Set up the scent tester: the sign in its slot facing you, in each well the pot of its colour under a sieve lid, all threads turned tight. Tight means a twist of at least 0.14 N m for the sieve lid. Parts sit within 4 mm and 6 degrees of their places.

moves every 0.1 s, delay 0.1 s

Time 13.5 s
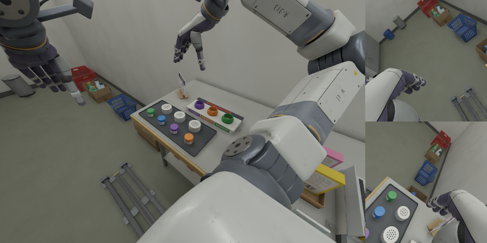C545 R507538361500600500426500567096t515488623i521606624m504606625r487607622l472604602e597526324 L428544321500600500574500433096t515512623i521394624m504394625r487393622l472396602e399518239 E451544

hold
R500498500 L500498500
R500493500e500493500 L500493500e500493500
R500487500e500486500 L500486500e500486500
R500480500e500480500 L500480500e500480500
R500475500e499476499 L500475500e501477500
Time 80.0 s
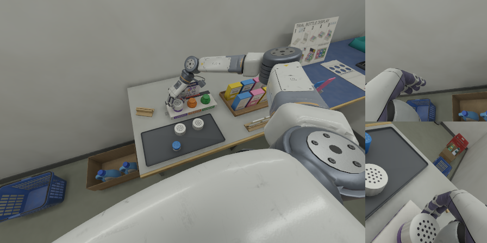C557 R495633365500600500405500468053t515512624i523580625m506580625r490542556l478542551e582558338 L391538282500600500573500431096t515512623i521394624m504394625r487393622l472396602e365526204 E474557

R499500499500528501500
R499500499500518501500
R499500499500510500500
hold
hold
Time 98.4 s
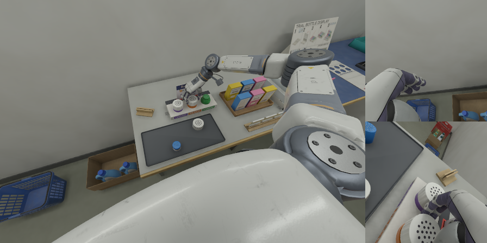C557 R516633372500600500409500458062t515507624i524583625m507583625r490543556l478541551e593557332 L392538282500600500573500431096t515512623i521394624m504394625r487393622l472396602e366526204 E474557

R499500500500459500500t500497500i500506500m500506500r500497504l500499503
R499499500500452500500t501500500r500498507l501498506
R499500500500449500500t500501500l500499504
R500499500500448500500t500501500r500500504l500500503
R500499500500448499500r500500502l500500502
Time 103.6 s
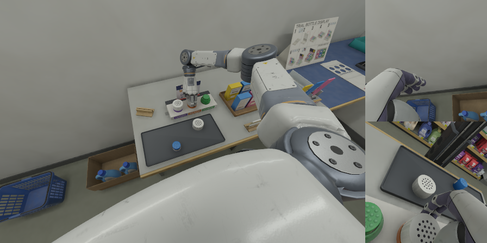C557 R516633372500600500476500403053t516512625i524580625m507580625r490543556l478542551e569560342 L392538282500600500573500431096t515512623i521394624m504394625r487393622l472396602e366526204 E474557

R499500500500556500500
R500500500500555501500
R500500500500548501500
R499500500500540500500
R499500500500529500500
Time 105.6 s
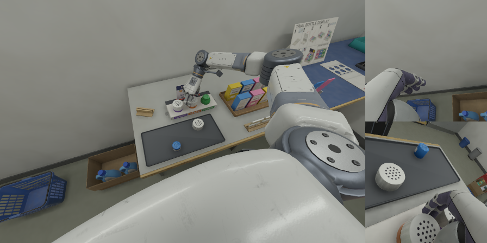C557 R516634372499600500457500410067t515505625i524588625m506588626r490541563l478540557e573561341 L392539282500600500573500431096t515512623i521394624m504394625r487393622l472396602e366526204 E474557

R501500500500446499500r500500502
R501500500500446499500
R501500501500446499500r500499501l501500501
R500500501500445499500r500499501e478490504
R500500500501446499500
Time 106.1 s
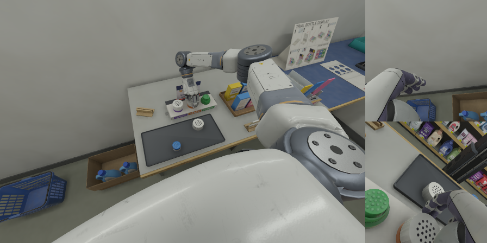C557 R516634372499600499550500413067t515506625i524588625m506588626r490541565l479540559e557559344 L392538282500600500573500431096t515512623i521394624m504394625r487393622l472396602e366526204 E474557

R500499500501446499500r500500501l500499501
R501499500500445500500
R501501500500446500500
R501501500500446500500
R499500500500446500500e516481498
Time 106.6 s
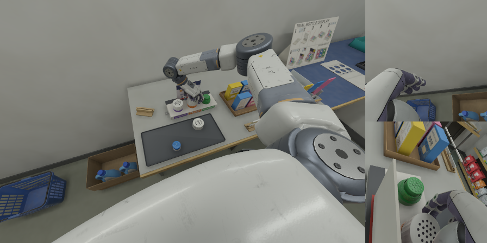C557 R516633372500600500600500501067t515506625i524588625m506588626r490540566l479539560e559551344 L392538282500600500573500431096t515512623i521394624m504394625r487393622l472396602e366526204 E474557

R500500500500447500500
R500500500500447500500
R500500500500448500500
R500499500500453500500
R500500500500461500500e532500491
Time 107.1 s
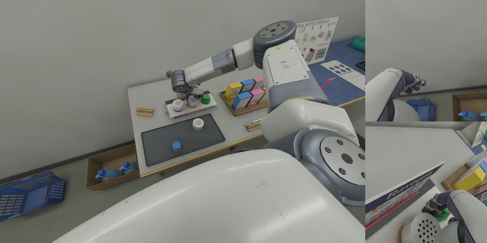C557 R516633372500600500565500576067t515506625i524588625m506588626r490540566l479539560e573544341 L392538282500600500573500431096t515512623i521394624m504394625r487393622l472396602e366526204 E474557

R500501500500471500500
R500500501500482500500
R500500500500491500500
hold
hold
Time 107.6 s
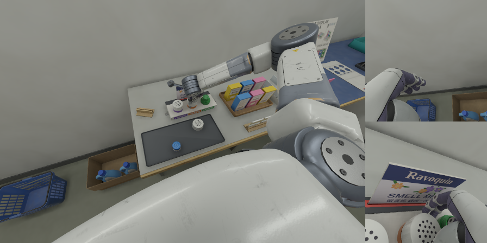C557 R516634372500600500532500595067t515506625i524588625m506588626r490540566l479539560e580546339 L392539282500600500573500431096t515512623i521394624m504394625r487393622l472396602e366527204 E474557

hold
Rt500505500i500494500m500494500
R501500501500501500500t500511500i500488500m500488500
R500500501500502500500i500488500m500488500
R500500500500504500500t500510500i500489500m500496500
R500500499500508500500t500505500i499499500m500498499r500500499l500500499
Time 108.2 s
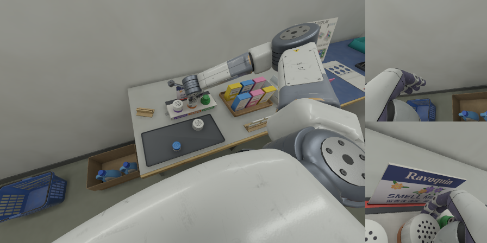C557 R516634373500600500534500594054t515511625i524579626m506580626r490540566l479539560e580546339 L392539282500600500573500431096t515512623i521394624m504394625r487393622l472396602e366527204 E474557

R500501499500515500500t502511499i499497499m500495498r500500497l501500497
R500501499500528500500t502517497i498493498m499491497
R500500500500540500500i499492499r500500497l501501497
R500500500500549500500t501517498i499490499m500489498r500500497l501501497
R500500500500552499500r500500497
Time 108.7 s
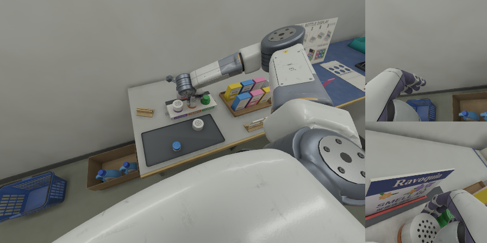C557 R516634373500600500572500569053t516512624i524580625m506580625r490540563l479539556e569550342 L392539282500600500573500431096t515512623i521394624m504394625r487393622l472396602e366527204 E474557

R500500499500554499500r500500497l500500498
R499500499500555500500t500518498r500500497l500500498e473513504
R499500499500554500500e479506502
R499500499500554500500r500501497l500501498e481505502
R499500499500554500500
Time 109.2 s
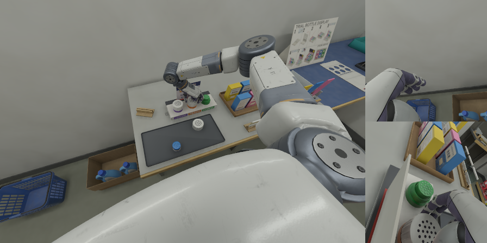C557 R516634372500600500596500471053t516512624i524579625m507580625r491540558l479540553e557555344 L392539282500600500573500431096t515512623i521394624m504394625r487393622l472396602e366527204 E474557

R499500499500554500500
R499500499500554500500r499501499l500501499
R499500499500554500500
R499500499500553500500e517507497
R499500500500553501500m499490498r500502499
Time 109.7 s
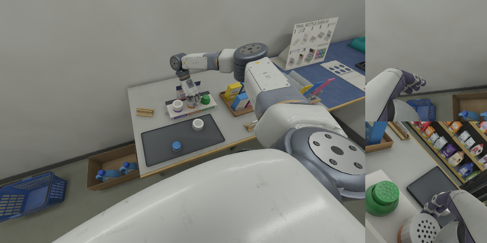C557 R516635372501600500531500405053t516512624i524579625m507580625r490542556l478541551e559561343 L392539282500600500573500431096t515512623i521394624m504394625r487393622l472396602e366527204 E474557

R499500500500553501500
R499500500500554500500
R499500500500554500500
R499500500500553500500
R499500500500549500500
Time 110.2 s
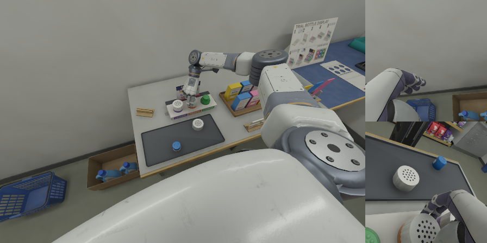C557 R516635372500600500448500414053t516512625i524579625m506580626r490543556l478541551e579562338 L392539282500600500573500431096t515512623i521394624m504394625r487393622l472396602e365527204 E474557

R499500500500544500500
R499500500500536501500
R499500501500528501500
R499500501500522500500t505519498
R499500501501517500500
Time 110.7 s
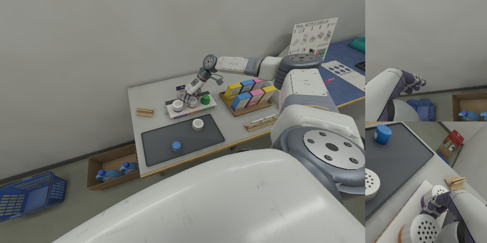C557 R516635372500600499406500467052t510512624i525578625m506580626r490543556l478541551e593560332 L391539282500600500573500431096t515512623i521394624m504394625r487393622l472396602e365527204 E474557

R499500501501510500500t508519498
hold
Rt510519498m500492498
hold
Rt511519498i497492499
Rt506510499i499496499m500496499
R500499499t499500500i501500500m499500500
R500498499t499498500i501502500m500502500
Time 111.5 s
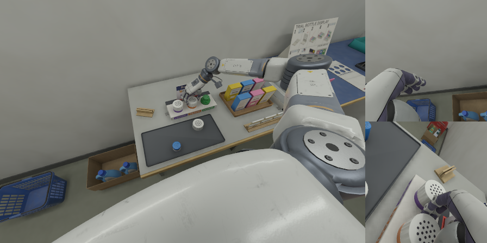C557 R516635372500600500403500474053t510511624i525579625m507579625r490543556l478541551e595560330 L392539282500600500573500431096t515512623i521394624m504394625r487393622l472396602e366527204 E474557

R500497499t500496500i500504500m500504500
R500494500t502493500i499510500m500510500r500499502l500499501
R500489500t504493500i499508500m500508500r500496504l501497503
R501485498500496500500t504498500r500499505l500498505
R502483494500489500500r500499503l500499503
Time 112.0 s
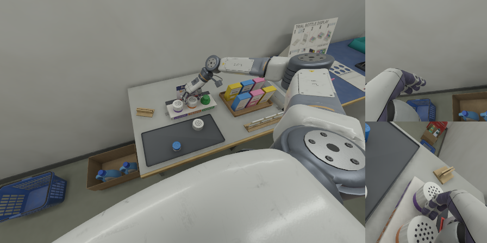C557 R516630372500600500404500473070t513503624i524588625m506588625r490540559l479539554e596558330 L392539282500600500573500431096t515512623i521394624m504394625r487393622l472396602e366527204 E474557

R503486488500478500500t502502500r500501505l500500502
R504490482500467500500l501500502
R504495478499459500500
R504498477499457500500r500500502
R505500476500456500500l500500502e479498512
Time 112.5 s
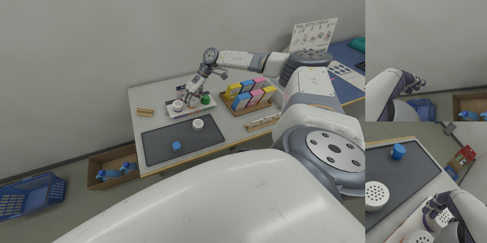C557 R518626363499600500434500425069t515505624i524588625m506588625r490541564l479539557e591558333 L392539282500600500573500431096t515512623i521394624m504394625r487393622l472396602e366527204 E474557

R505501476500456499500r500499501
R505500476500455499500r500499501l500500502
R505501476499455499500
R505500477499456500500
R505501476500456500500
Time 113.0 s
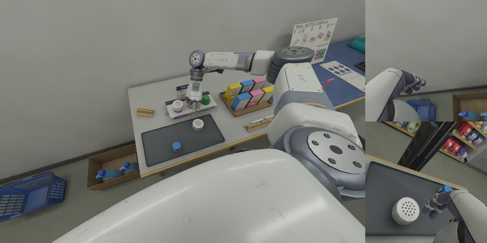C557 R520626352500600500499500400069t515505624i524588625m506589625r490540566l479539559e582558338 L392540282500600500573500431096t515512623i521394624m504394625r487393622l472396602e366527204 E474557

R505501476500457499500
R505503476500457499500e488496505
R504509479500460499500
R503518482500466500500
R502523488499477500500
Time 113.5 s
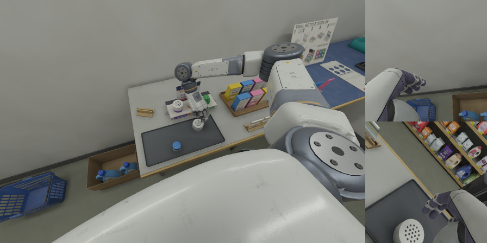C557 R522628340500600501568500426069t515505624i524588625m506589625r490540566l479539559e576558340 L392539282500600500573500431096t515512623i521394624m504394625r487393622l472396602e366527204 E474557

R502523494
R501517499500498500500
hold
R500501500500500500500
hold
